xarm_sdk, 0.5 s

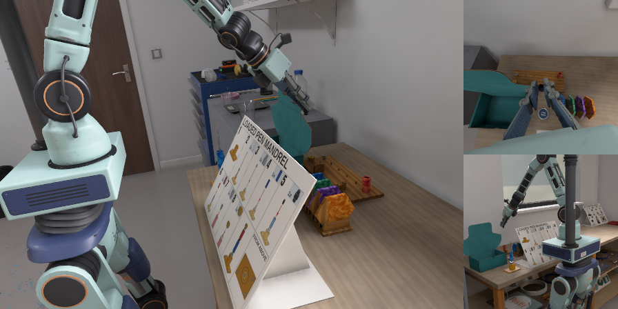R 618 56 278, 67 3 -74, 22 -96 16, 14. Base. Camera 237 -737 501, 18 90 -39, 97 -23 -9
arm.set_servo_cartesian([618.1, 56.0, 277.6, 167.9, -40.4, 20.9])
arm.set_gripper_position(86)
base.move(0.0, 0.0, 0.0)

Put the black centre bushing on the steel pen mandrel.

arm.set_servo_cartesian([533.1, 116.0, 285.8, 163.2, -49.6, 5.2])
arm.set_gripper_position(0)
